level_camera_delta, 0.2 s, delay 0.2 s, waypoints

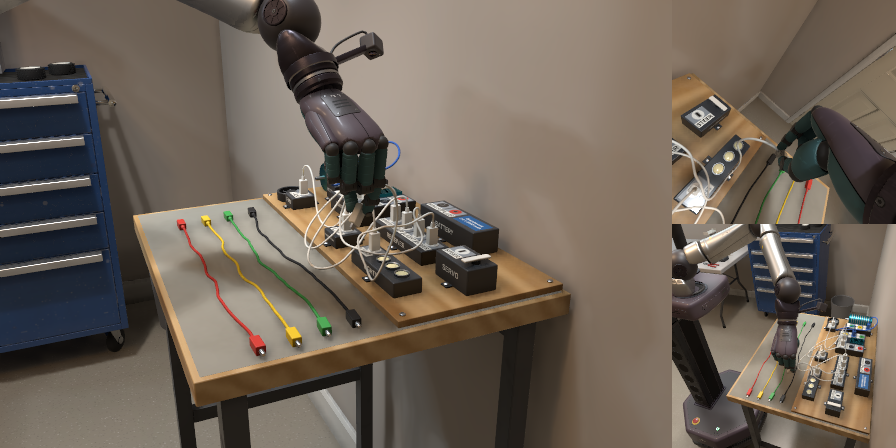R 27 234 717, 5 100 3, 54 0 -84, 0, tips 7 38 123, 16 56 125, 7 45 62, -10 43 56, -22 42 50. Base. Camera 1190, -1 34 94, 100 2 0

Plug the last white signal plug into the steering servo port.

R537493517513506480500t505509497i502490497m500500501r500499501l500500500 B500500500
